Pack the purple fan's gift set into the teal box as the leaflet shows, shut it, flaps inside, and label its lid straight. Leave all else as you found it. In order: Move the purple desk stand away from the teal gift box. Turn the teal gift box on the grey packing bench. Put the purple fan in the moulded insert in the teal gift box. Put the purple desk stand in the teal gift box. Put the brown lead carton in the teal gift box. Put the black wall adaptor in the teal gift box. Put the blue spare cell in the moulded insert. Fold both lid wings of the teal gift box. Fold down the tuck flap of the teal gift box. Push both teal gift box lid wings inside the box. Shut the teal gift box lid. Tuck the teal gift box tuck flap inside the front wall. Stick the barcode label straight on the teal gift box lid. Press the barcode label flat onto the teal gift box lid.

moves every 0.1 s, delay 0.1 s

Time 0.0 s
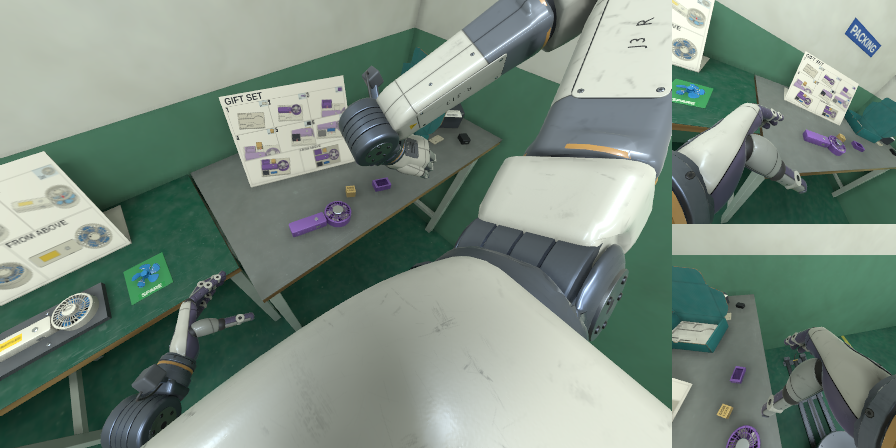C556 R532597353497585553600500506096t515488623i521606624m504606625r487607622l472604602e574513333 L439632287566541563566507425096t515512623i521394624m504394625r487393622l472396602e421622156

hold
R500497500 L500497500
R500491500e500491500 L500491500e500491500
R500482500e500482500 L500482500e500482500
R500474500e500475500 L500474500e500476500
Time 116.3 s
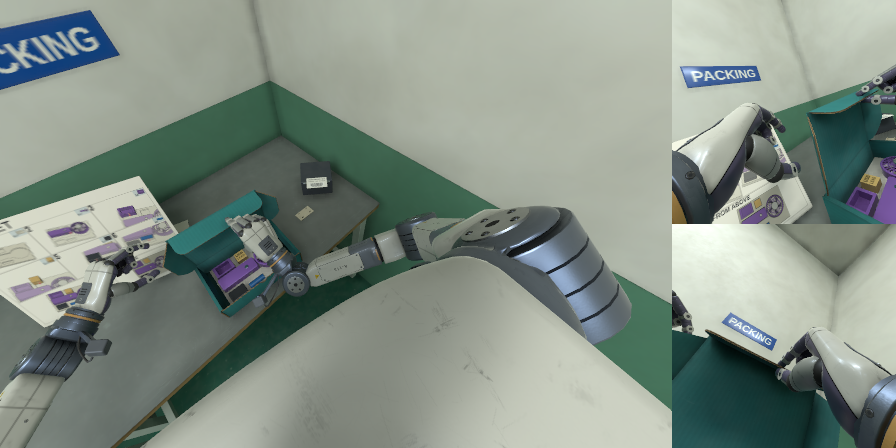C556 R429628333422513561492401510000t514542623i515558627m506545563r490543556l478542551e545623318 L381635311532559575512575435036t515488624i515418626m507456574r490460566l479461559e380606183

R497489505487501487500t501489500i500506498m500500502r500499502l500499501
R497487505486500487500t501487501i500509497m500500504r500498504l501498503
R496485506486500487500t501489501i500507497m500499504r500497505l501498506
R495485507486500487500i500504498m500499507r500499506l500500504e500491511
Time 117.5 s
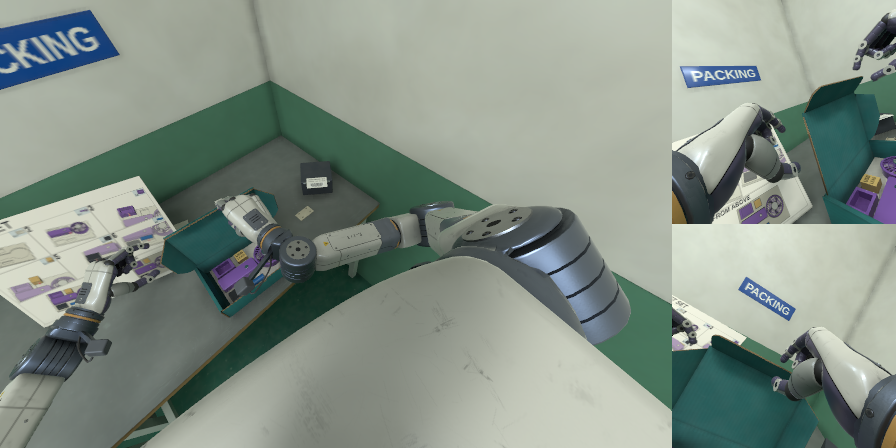C556 R432615329435558549461419544014t515527624i516568625m506543574r490541566l479540559e552617323 L381635311532559574512575435036t515488624i515418626m507456574r490460566l479461559e380606182

hold
hold
hold
hold
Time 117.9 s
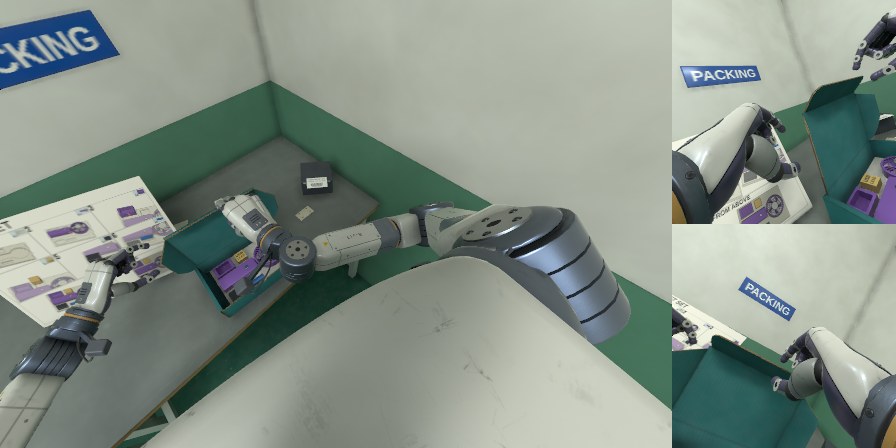C556 R432615329435558549461419544014t515527624i516568625m506543574r490541566l479539559e552617323 L381635311532559574512575435036t515488624i515418626m507456574r490460566l479461559e380606182

hold
hold
hold
hold
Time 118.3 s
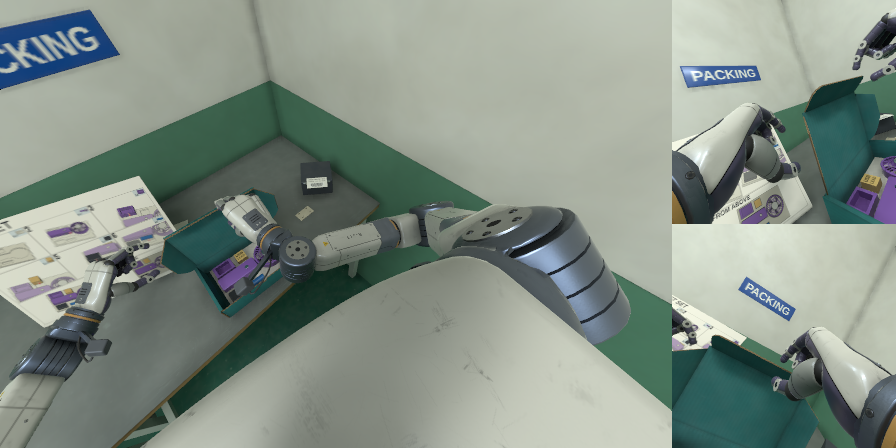C556 R432615329435558549461419544014t515527624i516568625m506543574r490541566l478539559e552617323 L381635311532559574512575435036t515488624i515418626m507456574r490460566l479461559e380606182

hold
hold
hold
hold
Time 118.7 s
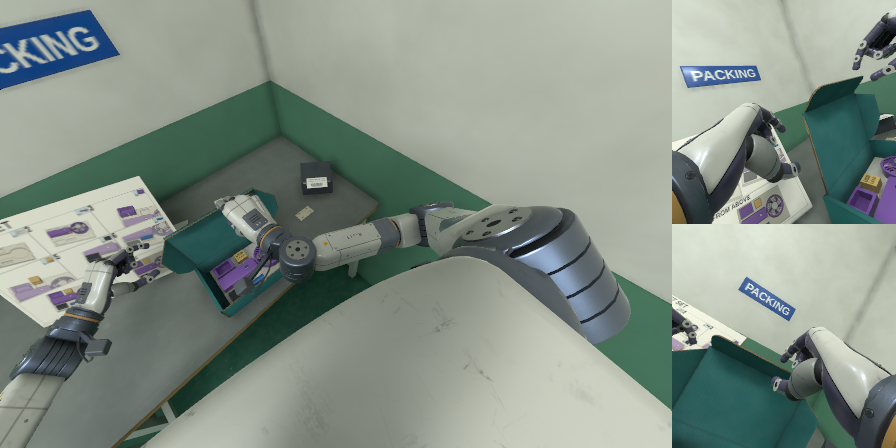C556 R432615329435558549461419544014t515527624i516568625m506543574r490541566l478539559e552617323 L381635311532559574512575435036t515488624i515418626m507456574r490460566l479461559e380606182

hold
Re502507492
Re504517479
Re506524467
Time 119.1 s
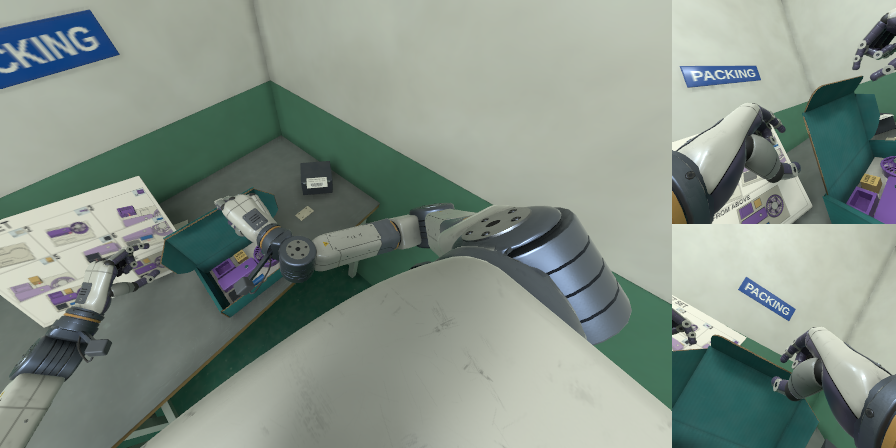C556 R432615329435558549461419544014t515527624i516568625m506543574r490541566l478539559e552618322 L381635311532559574512575435036t515488624i515418626m507456574r490460566l479461559e380606182

Re505525462
Re503524460
Re501523459
Re498521457
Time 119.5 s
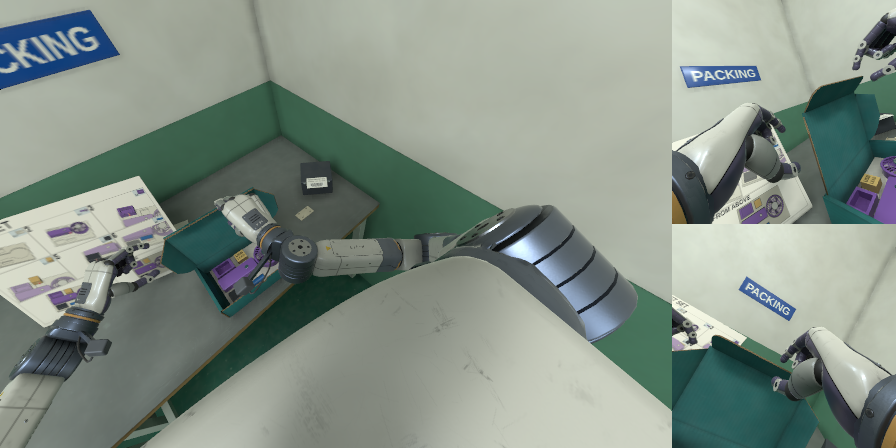C556 R432615329435558548461419544014t515527624i516568625m506543574r490541566l478539559e553627309 L381635311532559574512575435036t515488624i515418626m507456574r490460566l479461559e380606182

Re497517461
hold
hold
hold
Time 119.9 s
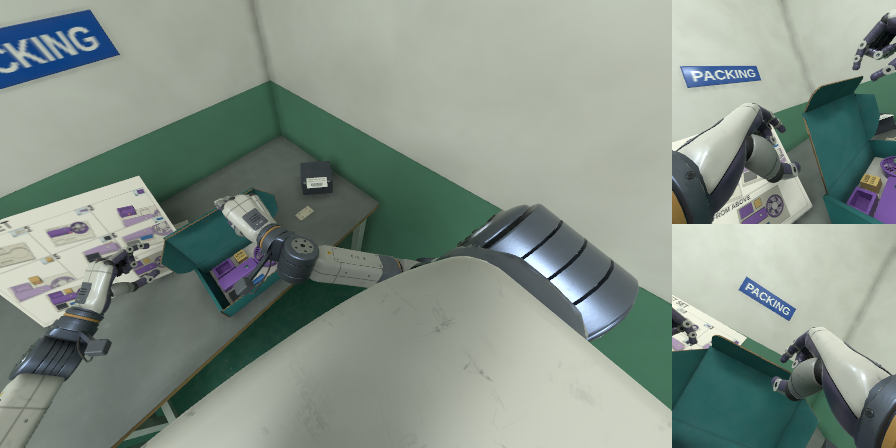C556 R432615329435558548461419544014t515527624i516568625m506543574r490541566l478539559e553634295 L381635311532559575512575435036t515488624i515418626m507456574r490460566l479461559e380606183

R500500501
hold
R502500501
R512505505496502499500
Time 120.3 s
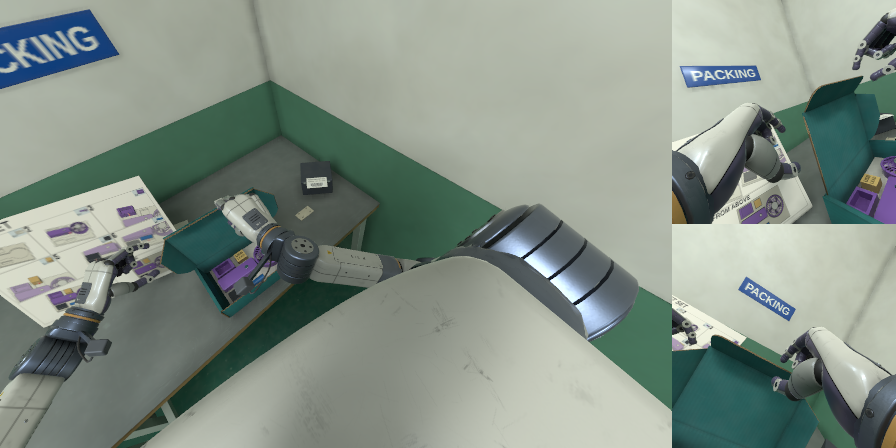C556 R432615329435558549461419544014t515527624i516568625m506543574r490541566l478539559e553633295 L381635311532559574512575435036t515488624i515418626m507456574r490460566l479461559e380606182

R525511512492504497500
R538517520488505495500
R544520525486505494500
R544523530484505493500e539478518
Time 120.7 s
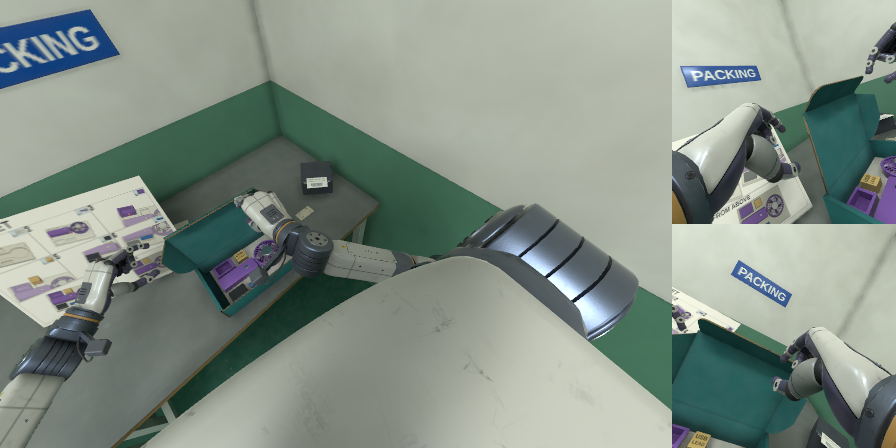C556 R443620335439566545460426554014t515527624i516568625m506543574r490541566l478539559e560632296 L381635311532559574512575435036t515488624i515418626m507456574r490460566l479461559e380606182

R538524533482504493500e535473525
R529524535481502492500
R522523535480499492500
R514522534481497493500
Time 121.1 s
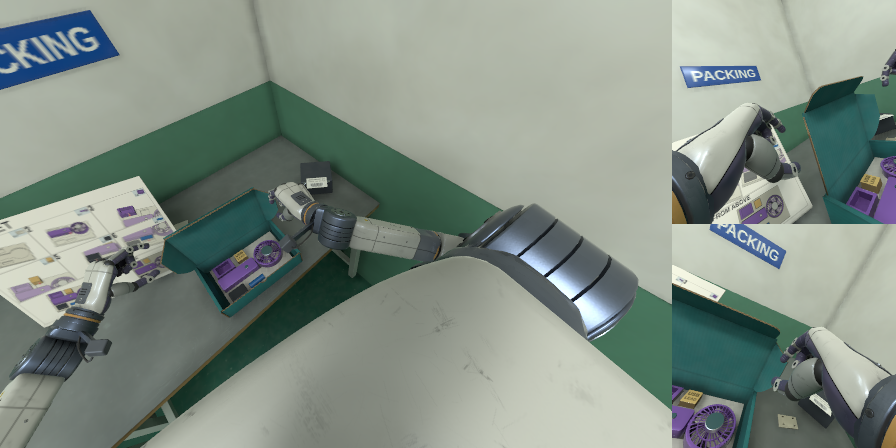C556 R457630346448580529456446572014t515527624i516568625m506543574r490541566l478539559e574622304 L381635311532559574512575435036t515488624i515418626m507456574r490460566l479461559e380606182

R508520533482496493500
R502516527485496494500
R500511521488497496500
R499507511493498498500
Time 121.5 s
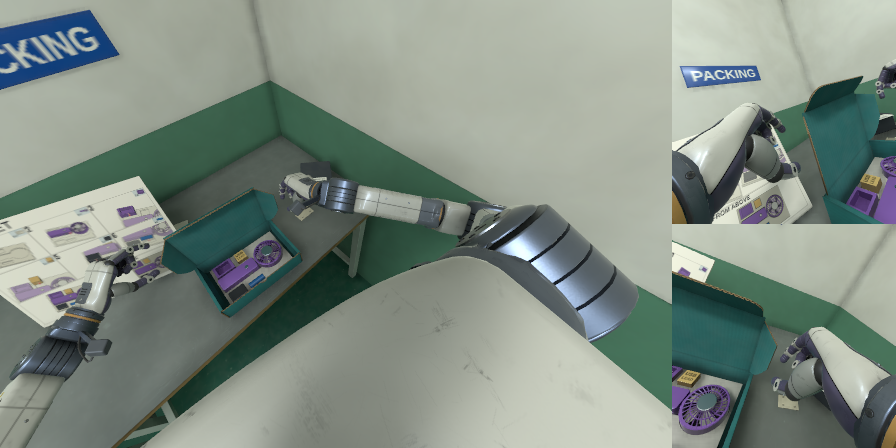C556 R460637357454588507449467579014t515527624i516568625m506543574r490541566l478539559e577611317 L381635311532559574512575435036t515488624i515418626m507456574r490460566l479461559e380606182

hold
hold
hold
hold
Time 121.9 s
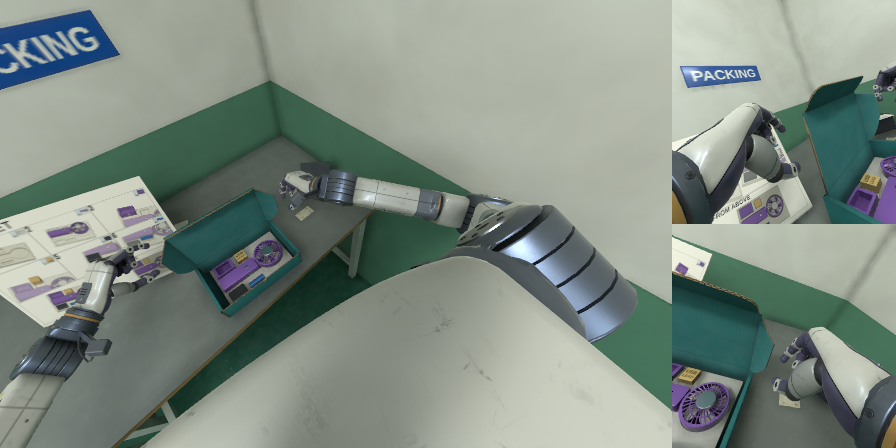C556 R460639359454589503448471580014t515527624i516568625m506543574r490541566l478539559e577608320 L381635311532559574512575435036t515488624i515418626m507456574r490460566l479461559e380606182

hold
R500500500
hold
hold
